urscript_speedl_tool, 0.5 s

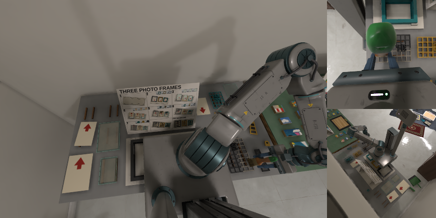R 458 690 80, -49 87 -2, -16 -7 99, 35. Base. Head -6 62. Camera 797, 0 88 47, 100 0 0

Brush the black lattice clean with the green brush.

speedl(in_tool([-0.027, 0.023, 0.039, 0.00, -0.01, 0.00]), a=5)
rq_move(198)
set_base([0.000, 0.000, 0.000])
set_head([0.00, 0.00])
